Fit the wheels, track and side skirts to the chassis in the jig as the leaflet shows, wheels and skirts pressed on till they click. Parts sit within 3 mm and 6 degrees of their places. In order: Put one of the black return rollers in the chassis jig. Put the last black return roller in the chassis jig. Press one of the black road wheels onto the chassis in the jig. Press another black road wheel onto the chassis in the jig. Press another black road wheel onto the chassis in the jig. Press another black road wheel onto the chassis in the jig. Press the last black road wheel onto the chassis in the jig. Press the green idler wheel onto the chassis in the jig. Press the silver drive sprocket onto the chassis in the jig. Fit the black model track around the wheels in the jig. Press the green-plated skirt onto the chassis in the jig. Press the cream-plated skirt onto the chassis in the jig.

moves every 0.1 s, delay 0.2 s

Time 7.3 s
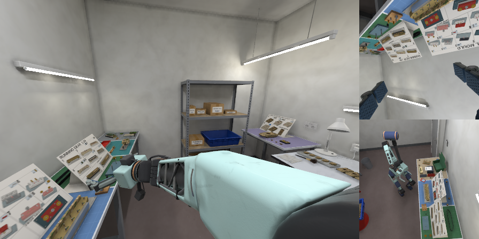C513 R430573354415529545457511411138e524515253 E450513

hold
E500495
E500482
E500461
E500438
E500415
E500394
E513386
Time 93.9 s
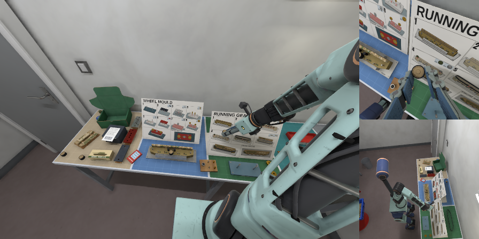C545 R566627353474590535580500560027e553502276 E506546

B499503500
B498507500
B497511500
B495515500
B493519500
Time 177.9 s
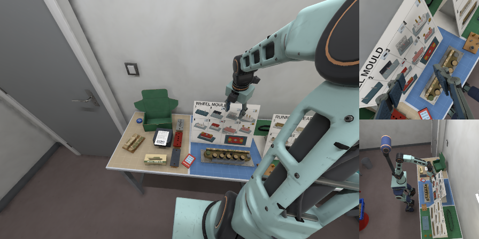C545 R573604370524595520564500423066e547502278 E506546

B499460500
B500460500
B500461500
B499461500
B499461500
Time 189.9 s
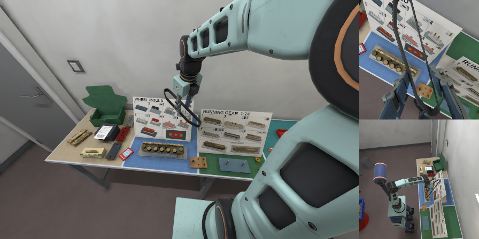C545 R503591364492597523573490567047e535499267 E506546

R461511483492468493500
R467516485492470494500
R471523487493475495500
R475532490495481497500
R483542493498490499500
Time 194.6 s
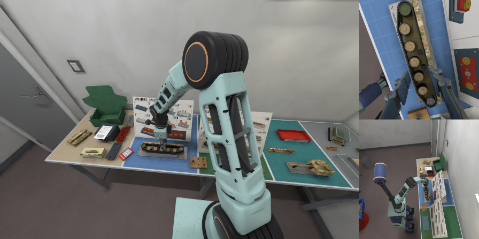C545 R477653353497600503509498600043e518518308 E506546

R500499501519500511500
R500499500513500507500
R499500500506500504500
R500500501502500501500
R501500501
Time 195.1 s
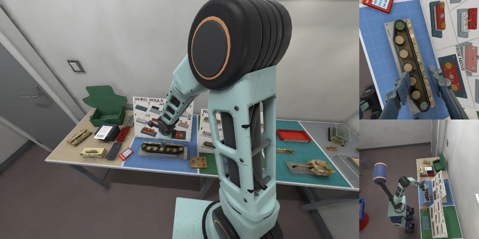C545 R476648353481593531512470595043e517509294 E506546

hold
hold
B500501500
B500503500
B500506500
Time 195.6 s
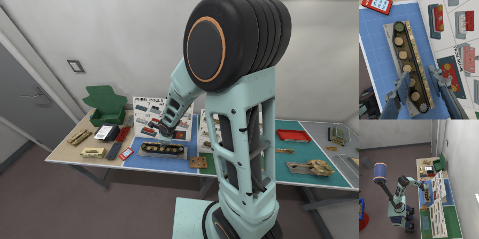C545 R476648353480592533512469594043e517509293 E506546

B500509500
B500511500
B500513500
B499515500
B499518500
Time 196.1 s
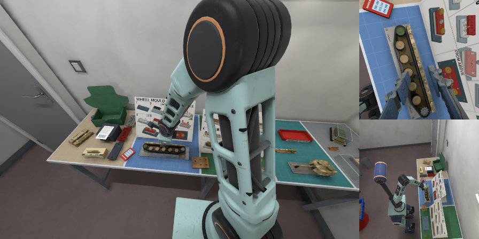C545 R476648353480592533512469594043e517509293 E506546

B500520500
B500522500
B499524500
B499526500
B500528500
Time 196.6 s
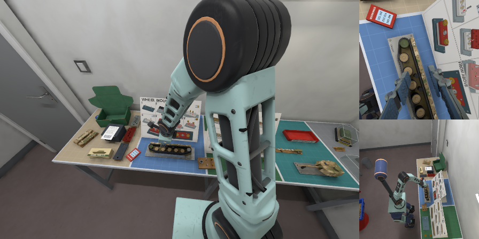C545 R476648353480592533512469594043e516509293 E506546

B500529499
B499531499
B499532500
B499534500
B499535500
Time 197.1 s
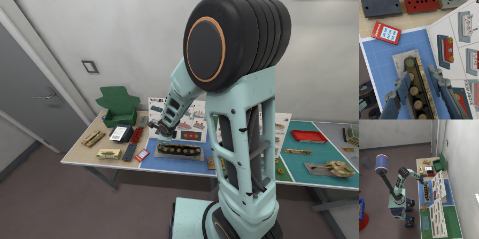C545 R476648353480592533512469594043e514509293 E506546

B499536500
B500537500
B500538500
B499538500
B499539500
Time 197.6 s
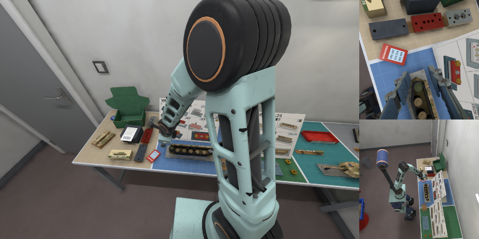C545 R476648353480592533512469594043e516509293 E506546

B499540499
B499540499
B499539500
B499540500
B499539500
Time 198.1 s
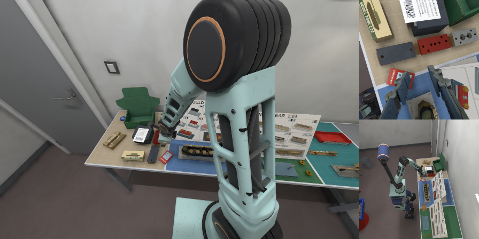C545 R476648353480592533512469594043e517509293 E506546

B499539500
B500538500
B500538500
B499537500
B499536499
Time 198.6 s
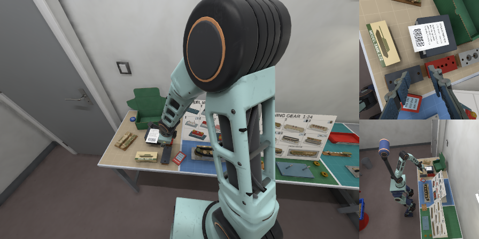C545 R476648353480592533512469594043e516509293 E506546

B499534499
B499533500
B499532500
B500530500
B500529500
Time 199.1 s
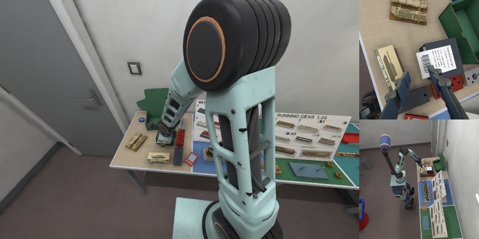C545 R476648353480592533512469594043e516509293 E506546

B499527500
B499525500
B500523500
B500521500
B499519500
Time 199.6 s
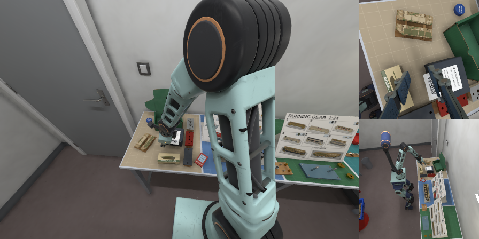C545 R476648353480592533512469594043e517509293 E506546

B499517500
B500515500
B500513500
B500510500
B500507500
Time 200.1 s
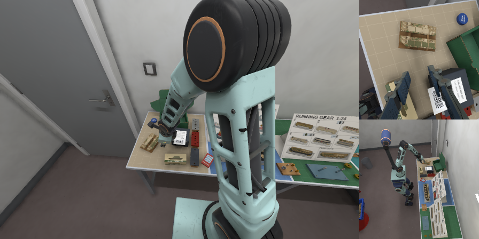C545 R476648353480592533512469594043e516509293 E506546

B500505500
hold
hold
hold
R498500502498507501500
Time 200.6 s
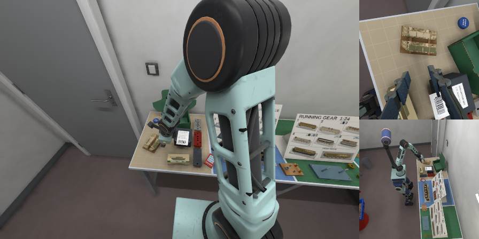C545 R476648353480592533512469594043e517509293 E506546

R494500505495516502500
R492499508492524504500
R491499510490529505500
R490499510489532505500
R488499510489533505500
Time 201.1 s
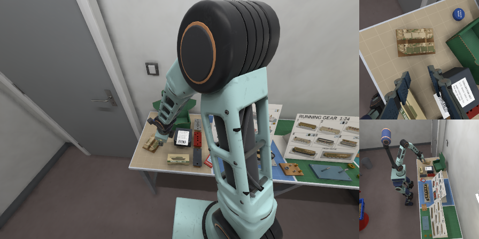C545 R474648355483594530533476591043e514510294 E506546

R488500510490532505500
R489500511490532505500
R488500512491533503500
R487501513492533501500
R486502513492533500500
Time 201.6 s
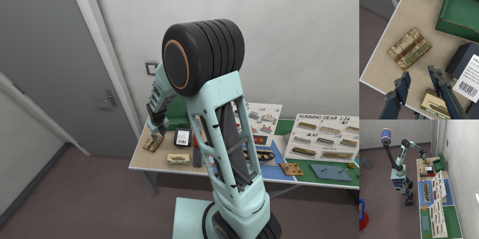C545 R468647361489598518582498557043e508515299 E506546

R486503514493534500500
R488506512493533500500
R489512510493532500500
R493529507495527499500
R496543504497522498500
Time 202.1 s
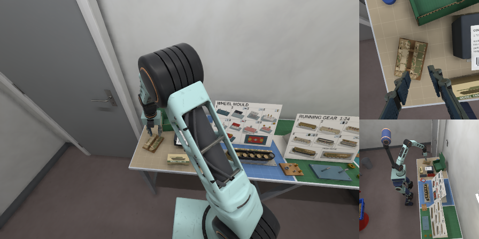C545 R461649368497600507600504495043e496525304 E506546

R498542501498516499500
R500530501499510500500
R502515500500505500500
R501504500
hold
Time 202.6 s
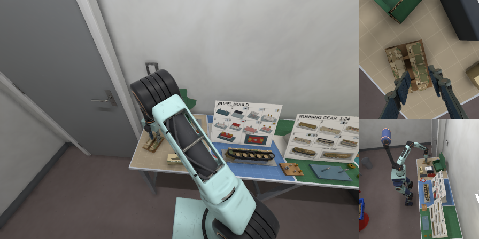C545 R459667370500600500591500458043e487539311 E506546

hold
R500502500498500496500
R500504499497500492500
R499506498496499490500
R500507498496499490500
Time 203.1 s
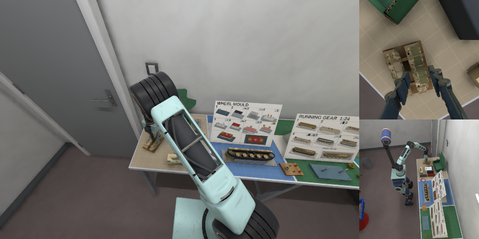C545 R459668370502600499590497457043e485541312 E506546

R501510499497500494500
R499512500
R497507502
R495502502
R498501500502500504500
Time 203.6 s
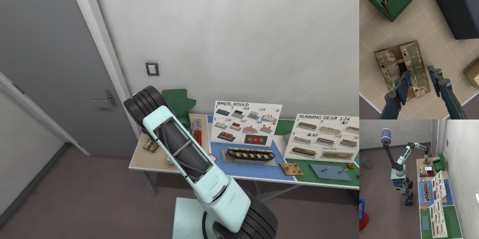C545 R459673370515599493589483458043e479551313 E506546

R502502499504500507500
R505502499504500509500
R503503499504500509500
R502504499503500506500
R501504499501500503500
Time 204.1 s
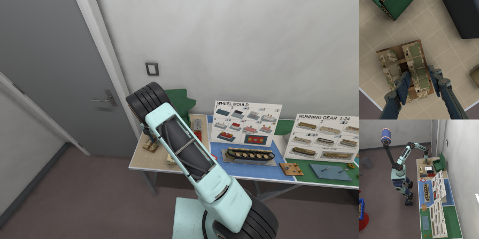C545 R458674370506600497590493458043e482547313 E506546

hold
hold
hold
R499501500500500500460
R500501500500500500460
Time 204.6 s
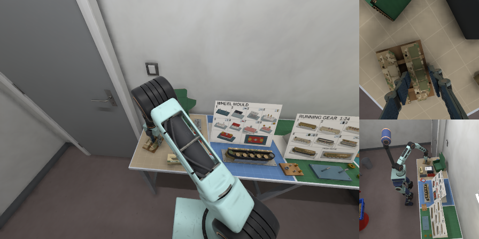C545 R459676370500600500590500457043e485544314 E506546

R500500500500500500460
hold
hold
hold
hold
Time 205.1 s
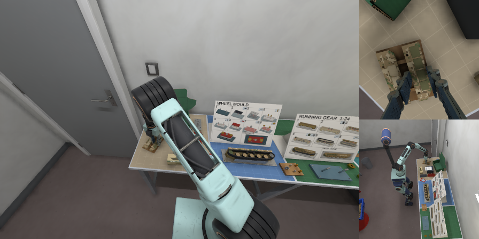C545 R459676370500600500590500457034e485544314 E506546

hold
R500488500
R500474500
R500459500
R504451499501500500500
R518453498504503502500
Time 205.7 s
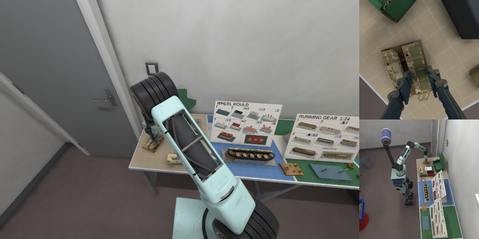C545 R459668370500600500590500457034e486541312 E506546

R534462496507506504500
R547477495510509506500
R555488494512510506500
R557493495512510506500
R558494498512511506500
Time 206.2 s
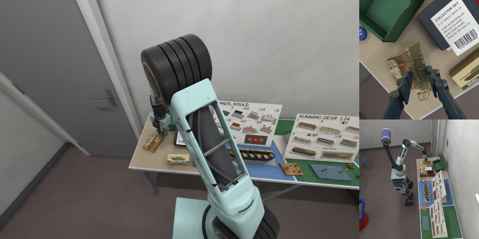C545 R475649368493599514585513449034e499520300 E506546

R559495502509513504500
R559495505506514502500
R558496508504514500500
R558497509503514500500
R559499508503515500500
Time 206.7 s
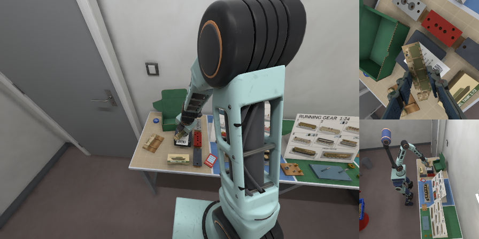C545 R508645368491594534570530435034e520509295 E506546

R558500506503514500500
R559500502500514500500
R559501498497515500500
R559502495497515500500
R558503493497515499500
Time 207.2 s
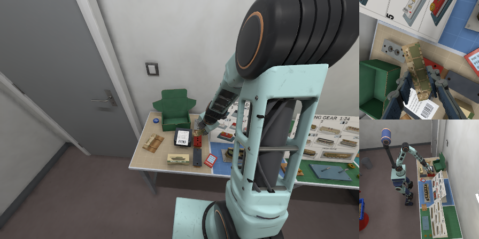C545 R540645372500593538549533419034e534508296 E506546

R557503489497515499500
R556504485496515500500
R555505480492515503500
R554506476488514505500
R552507472487514506500
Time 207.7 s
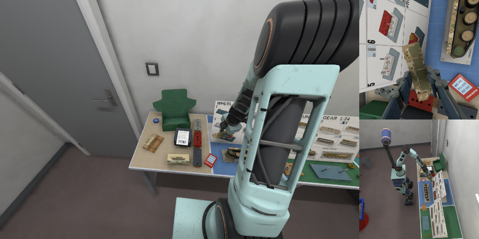C545 R572647366509595529524527407034e542510299 E506546

R548507470487514506500
R544510471487514505500
R538515475489512504500
R524520484493507503500
R510521493e509514514
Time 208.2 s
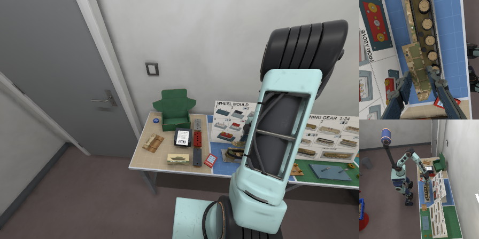C545 R599651351502600504496504400034e551517308 E506546

R502513498
hold
hold
hold
R493503502
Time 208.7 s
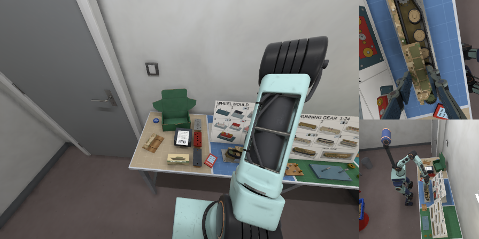C545 R604658347500600500492500400034e557523314 E506546

R487505503
R484505503
R485505503
R489504503
R494504501
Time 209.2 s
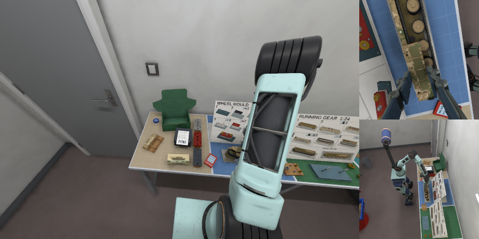C545 R598660349500600500492500400034e554523315 E506546

R497504500
R499505500501501500500
R500505500
R500504500
hold
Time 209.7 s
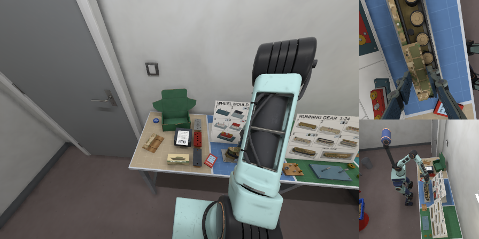C545 R596662349500600500491500400034e553524316 E506546

hold
R500505500
R500507500
R500510500
R500512500
hold
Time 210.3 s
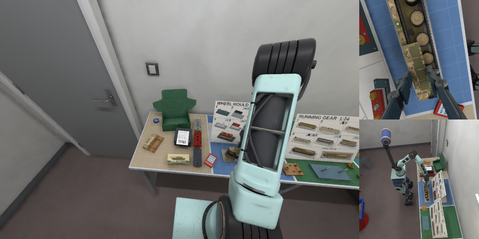C545 R596663350500600501491501400034e554524317 E506546

R500512500
hold
hold
R500509500
R500507500
R500503500
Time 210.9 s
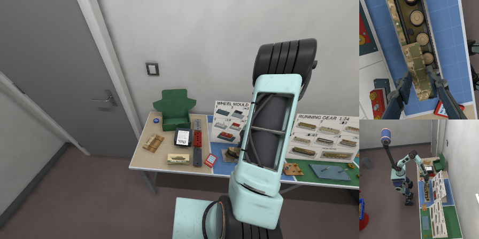C545 R596663350500600501491501400035e555524317 E506546

R500500500
R500499500
hold
hold
R500499501499500501510
R500499500499500501507
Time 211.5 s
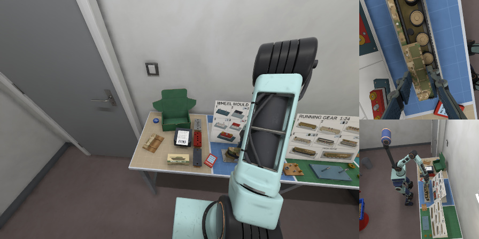C545 R596663349500600501491501400035e554524316 E506546

R500499500500500500500
R500500500
hold
hold
R500488500
R498476501500499500500
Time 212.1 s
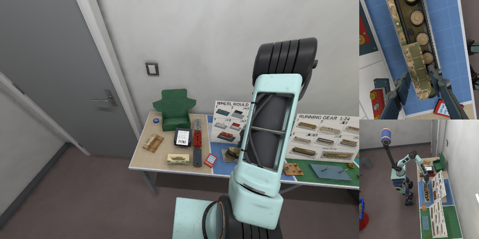C545 R596663349500600501491500400042e554524316 E506546

R488472508503496499500
R476475516506493497500
R462483524509489496500
R453490530512486495500
R451494530513486495500
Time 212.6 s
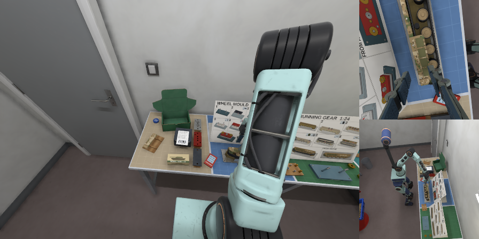C545 R590652353502600505497505400042e548517309 E506546

R448494528513485495500
R446494522511485496500
R445495518509485497500
R444496513506485499500
R442497508504485500500
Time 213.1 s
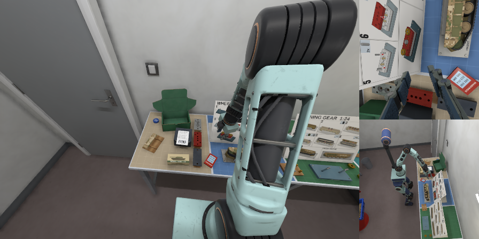C545 R562647367506596529526527407042e538510300 E506546

R440497505503485501500
R441497503503486501500
R441499501502486501500
R441500499501485500500
R441501498499485500500
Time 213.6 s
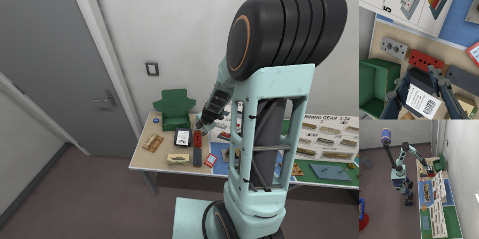C545 R530645372498593538551534420042e530509296 E506546

R440502498497486500500
R442503499497487499500
R441503499497487499500
R441504500494487498500
R442505502492488497500
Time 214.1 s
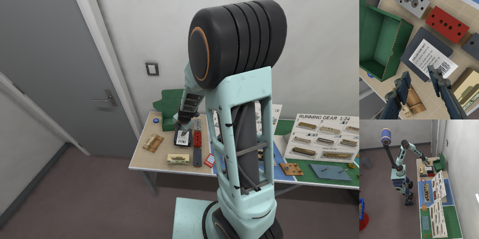C545 R498646371489594534570531436042e515511296 E506546

R443506506490490495500
R442507507488490493500
R444512508486489492500
R450517508485489492500
R462527507490493495500
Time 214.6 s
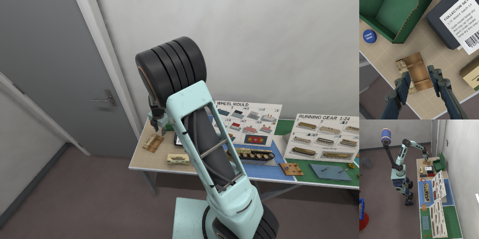C545 R465649372492599515585514449042e495523301 E506546

R473537505
R485535502
R494526501
R499514501
hold
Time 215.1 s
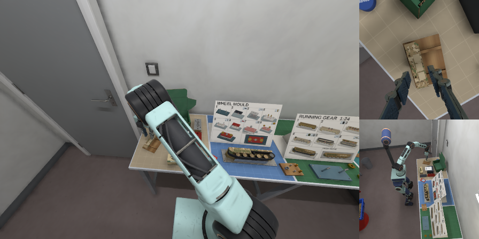C545 R447665375501600499590499457042e482546312 E506546

hold
hold
R500508501
R501516500
R501518500
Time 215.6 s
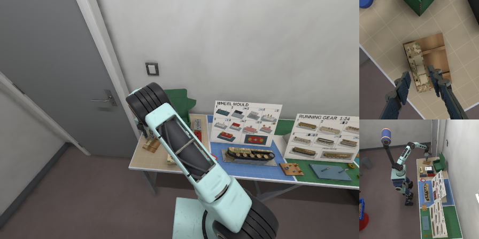C545 R446668375500600500590500457042e481548313 E506546

R500514500
R500508500
hold
hold
R500499500500500500460
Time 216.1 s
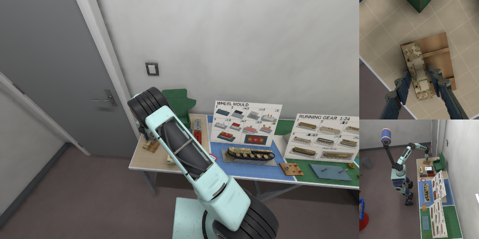C545 R447676375500600500590500457042e480552315 E506546

R500500500500500500460
R500500500500500500460
R500500500500500500464
hold
hold
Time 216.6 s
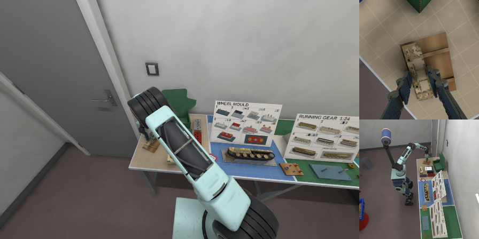C545 R447675375500600500590500457035e480552315 E506546

hold
hold
R500488500
R500473500
R500459500
R504452499
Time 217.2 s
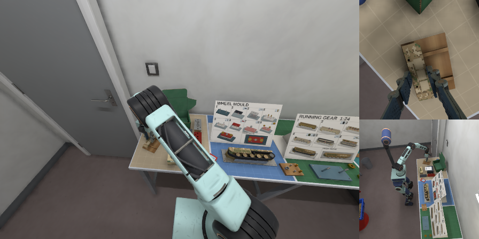C545 R447672375500600500590501457034e481551314 E506546

R519454498504503502500
R537464497508505504500
R550477496510507506500
R556489496511508506500
R559495496512509506500
